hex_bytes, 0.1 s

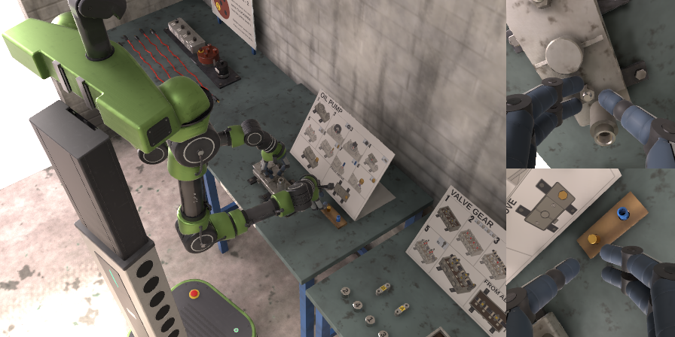R 122 1559 1228, 37 89 27, -3 30 -95, 19, tips 0 -19 146, 12 17 147, -12 17 147. L -38 1589 1387, 0 100 0, 100 0 7, 14, tips 0 16 146, 12 -15 147, -12 -15 147. Base. Camera 2517, -6 75 66, 100 8 0

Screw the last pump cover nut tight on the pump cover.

800800800800800800D918008008008008008008008008007F97FE7FC800800800E658007E37FD8008187FD80081A7F8800800800
